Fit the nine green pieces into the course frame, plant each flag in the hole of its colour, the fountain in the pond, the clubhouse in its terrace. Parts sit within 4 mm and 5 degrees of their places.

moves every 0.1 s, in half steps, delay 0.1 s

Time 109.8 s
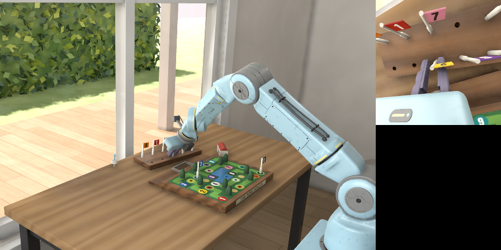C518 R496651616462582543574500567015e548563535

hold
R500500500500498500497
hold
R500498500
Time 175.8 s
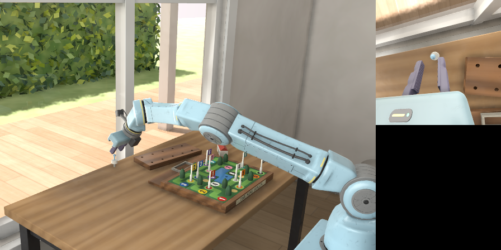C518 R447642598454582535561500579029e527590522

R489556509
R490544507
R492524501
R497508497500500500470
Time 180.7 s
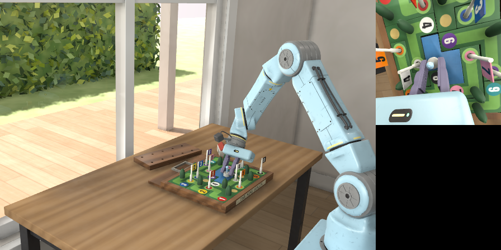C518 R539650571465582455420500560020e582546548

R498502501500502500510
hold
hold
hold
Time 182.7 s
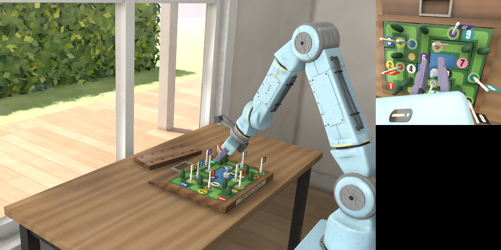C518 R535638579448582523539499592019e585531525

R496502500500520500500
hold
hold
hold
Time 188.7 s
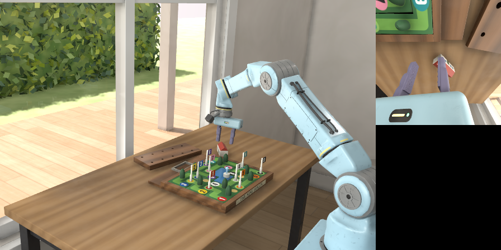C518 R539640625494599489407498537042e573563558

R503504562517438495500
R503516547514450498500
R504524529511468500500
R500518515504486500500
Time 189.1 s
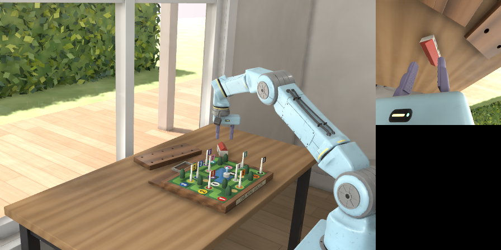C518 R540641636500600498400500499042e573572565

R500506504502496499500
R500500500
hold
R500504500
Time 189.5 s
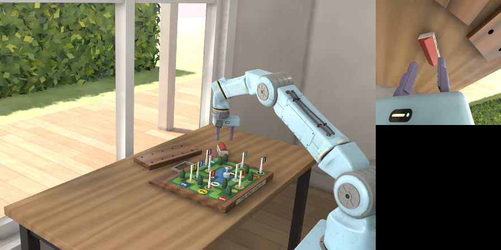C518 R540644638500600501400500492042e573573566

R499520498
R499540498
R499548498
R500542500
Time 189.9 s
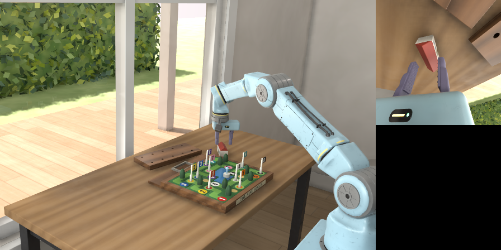C518 R540650638500600501400500492042e572574566

R503522501
R504506500500500500460
R504500500500500500460
R502500499500500500460
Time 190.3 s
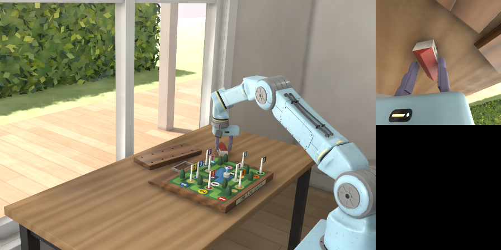C518 R541654638500600501400500492036e572576567

hold
R500500500
hold
R500496500
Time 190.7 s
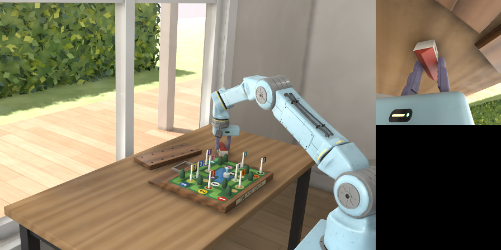C518 R541654638500600501400500492031e572576567

R495474493500504500500
R485448485500508500500
R460444458500520500500
R438458431500534500500
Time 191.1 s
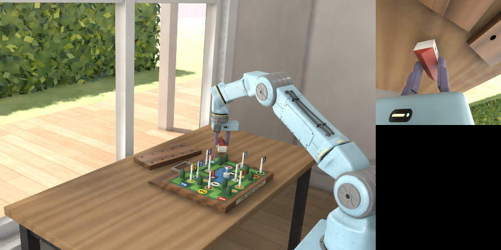C518 R539646635500600501400500497030e572573565

R424476415500540500500
R421492412500542500500
R417502409498544501500
R420502410498544501500
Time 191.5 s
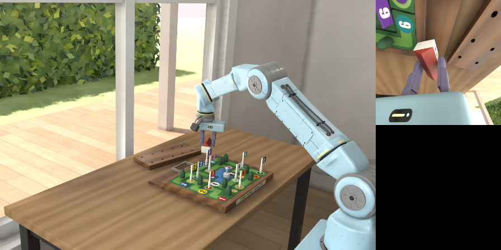C518 R524642619500600501403500524030e562564552

R421502412500544500500
R424506415500540500500
R444518435500530500500
R467530464500518500500
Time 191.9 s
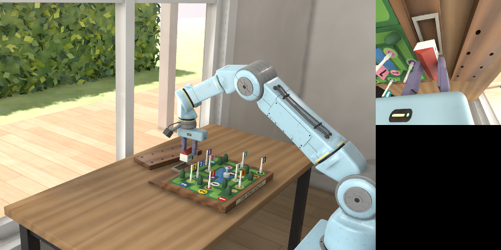C518 R505644598500600501417499556030e552562539

R485524485498508501500
hold
R503500501500500500500
hold
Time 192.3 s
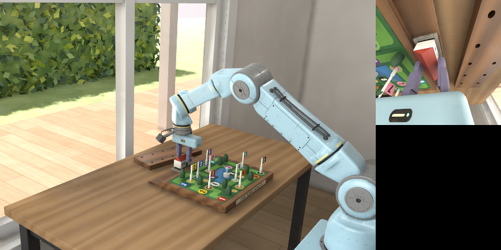C518 R502647595499600500420499561030e548563536

R500498500502500499500
R501496502512500502500
R501498502521498504500
R502502499517498504500
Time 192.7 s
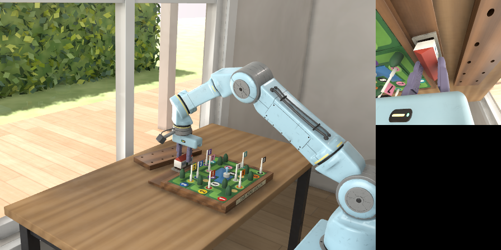C518 R502647595499600506420495560030e548562534

R500506500507500501500
R501506497
R499504492499500498500
R500504496492500497500
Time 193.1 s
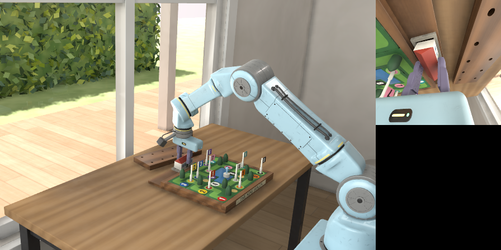C518 R502648595498599511420491560030e548560531

R501508502485500496500
R499508503484500498500
R499504503488500498500
hold
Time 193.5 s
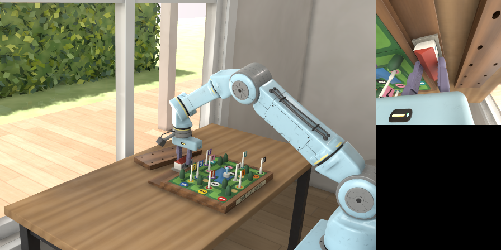C518 R502649595500600502420499560030e548563535

hold
hold
R500504500
R501508502
hold
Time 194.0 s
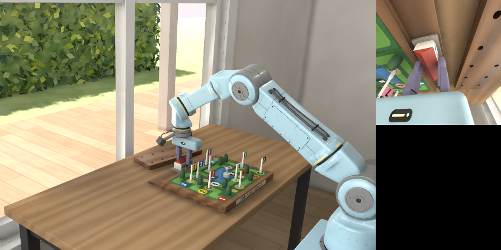C518 R502650595500600501420500560030e547564536

R500502500500502500511
hold
R500500500500500500500
hold
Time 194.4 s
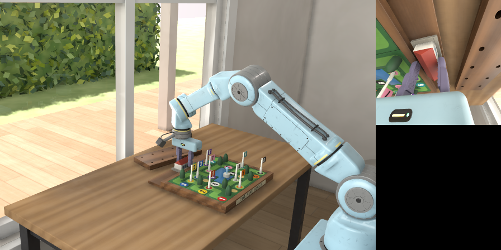C518 R502651595500600501420500561042e547565536

R500496500
R498478501
R500456496498504501500
R516438471491516508500
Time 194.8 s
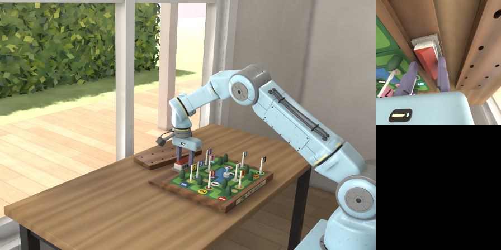C518 R502649595500600501420500560042e548564536

R533432445481532517500
R546438426476544525500
R551454415476550530506
R553462410477552534500
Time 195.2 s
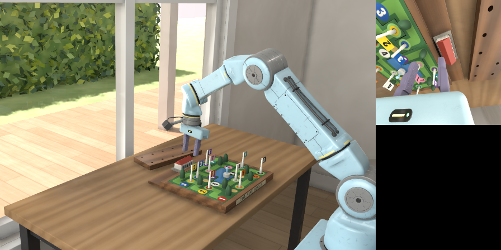C518 R508635585488599491435499576042e558549530

R553464410480552535500
R551466417485550535500
R549466420486546534500
R542470430491540530500e591450452
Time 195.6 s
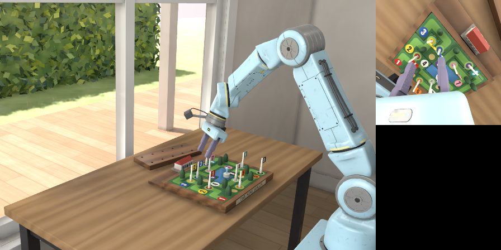C518 R518629568462592487465498594048e577532519

R538474440496536526500
R534476446498532525500
R531478450498530525500
R529480455499528522500
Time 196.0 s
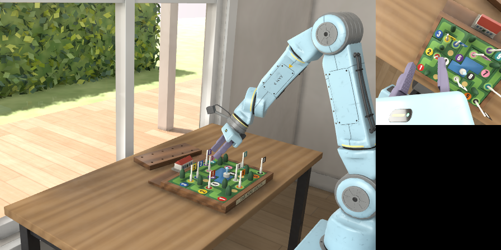C518 R527622552438578499497499600048e595522508

R522486465500522515500
R510492483
hold
hold
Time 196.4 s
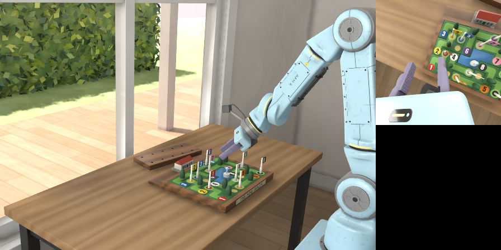C518 R532618544430571509512499599048e603520501

hold
R499516524499514492471
R499530548497526482500
R498534557493528479500
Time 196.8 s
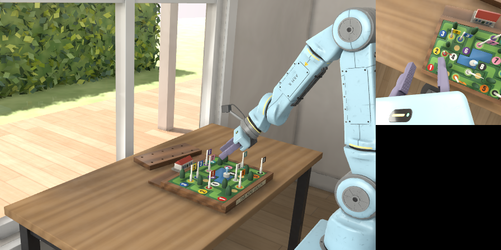C518 R532619545431571510513499599048e602520502

R501532554493528479500
R501530552494528481500
R499530553494528481500e445516513
R500532556491530480500e428522505
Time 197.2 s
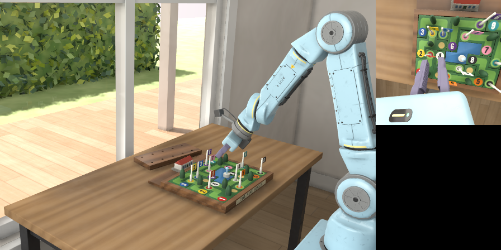C518 R532627558448583521536500593019e594523508

R499534553489530481500e420528502
R502534556487532480500e414536502
R501532554488532481500
R501530552488530483500
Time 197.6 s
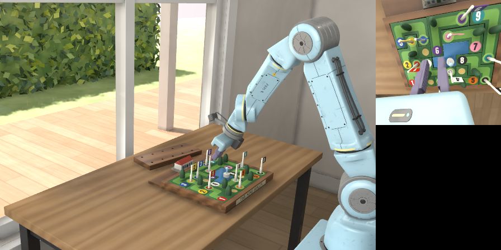C518 R532634571466591523557500582019e576529509

R501522537490520487500
R500510515495508493500
hold
R500500500
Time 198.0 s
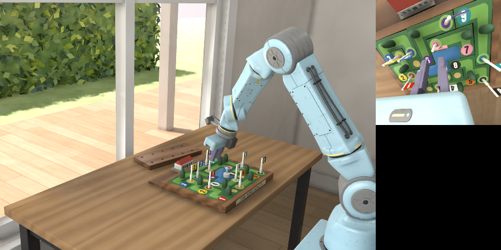C518 R532639578478595521568500573019e564536510

hold
R495514504
R488536512501498502500
R485548515
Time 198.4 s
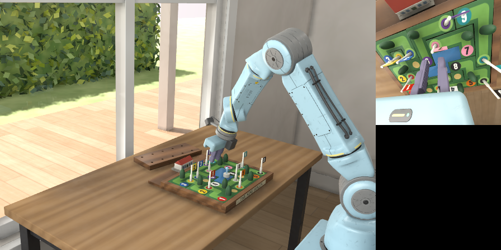C518 R532641579478595521568500573019e564536511

R487546514
R488532507
R491514499
hold
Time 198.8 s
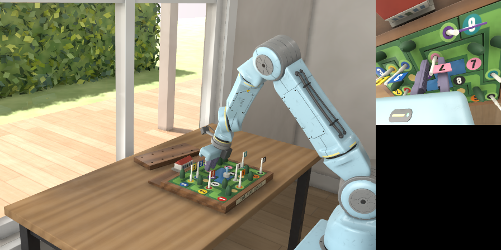C518 R529649581477595521568500574019e559542517

hold
R500500500500500500489
hold
hold
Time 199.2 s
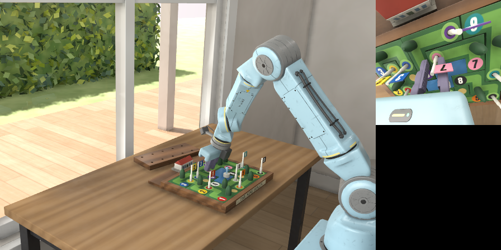C518 R528649581477595521568500574019e559542517

hold
hold
hold
hold
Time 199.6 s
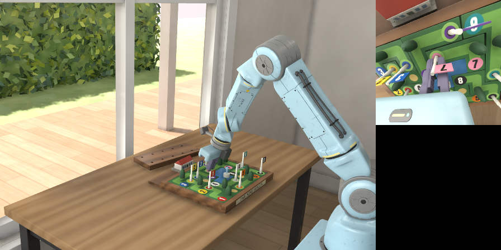C518 R528649581477595521568500574007e559542517

R500498500502496499500
R499496498505492496500
R499496498507490495500
R497496499507488495500
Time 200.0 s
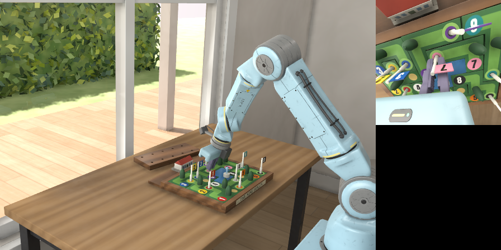C518 R528649581478595523565497576007e559541516

R498496501505490496500
hold
R500500500
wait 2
R500504500
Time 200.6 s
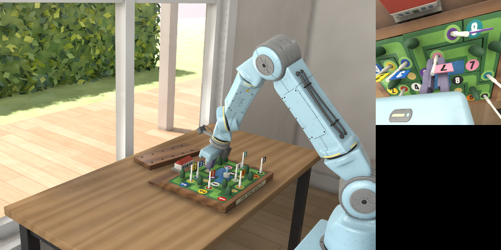C518 R528648581479595524560493579007e559541515

R500508500497500499510
R502508499
hold
hold
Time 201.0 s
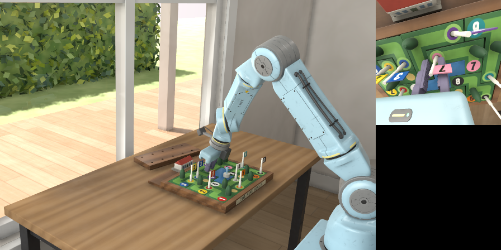C518 R528649581480595523560494580017e558542516

hold
hold
R501500502
R502500504
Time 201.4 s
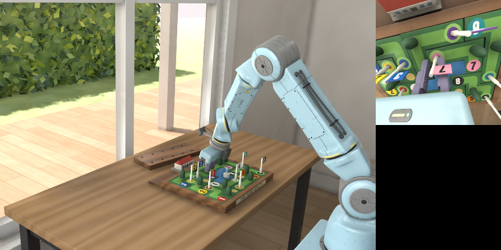C518 R528649581479595523560494580017e558542516

R502500506
R510490498
R518474486
R522452465503492507500
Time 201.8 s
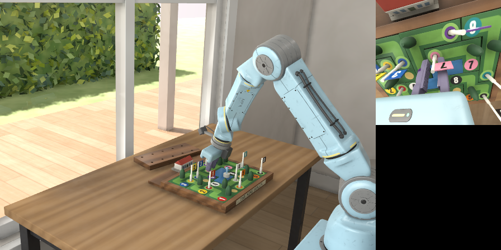C518 R529649581479595523560494580017e559541516

R519438442509480516500
R515438435509474520500
R503454442506476519500
R497464451506476519500
